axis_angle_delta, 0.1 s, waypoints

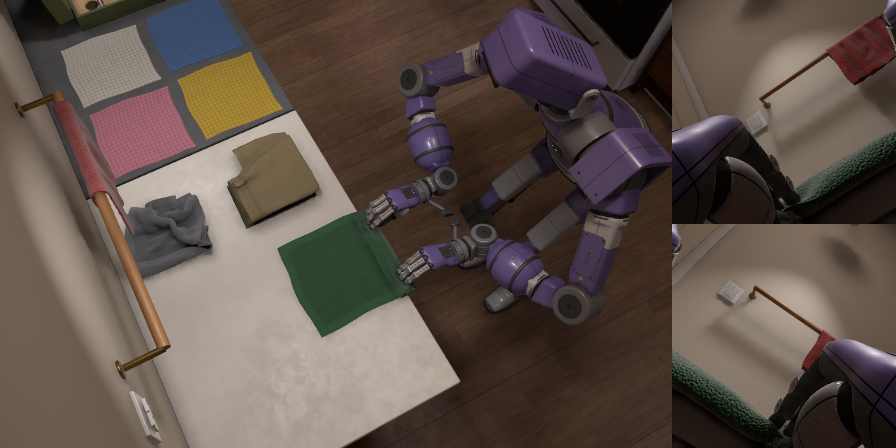R 519 -74 817, 85 4 -53, 53 0 85, 9, tips 15 32 126, 21 57 127, 4 56 127, -13 53 122. L 518 81 816, 85 -3 -53, -53 0 -85, 7, tips 15 -35 126, 21 -56 127, 3 -57 127, -13 -55 122. Base. Camera 960 571 2415, -20 -39 -90, -89 46 0

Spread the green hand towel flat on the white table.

right position: 0.1 0.0 0.0; gripper: 0.0; thumb: 0.0 0.4 -0.1; index: -0.1 -0.2 -0.1; middle: 0.0 -0.8 -0.1; ring: 0.0 -0.6 -0.1
left position: 0.1 0.0 0.1; rotation: -0.50 0.84 0.21 0.1; gripper: 0.0; thumb: 0.0 -0.2 -0.1; index: 0.0 0.7 -0.2; middle: 0.1 0.9 -0.1; ring: 0.1 0.6 0.0
base: 0.0 0.0 0.0
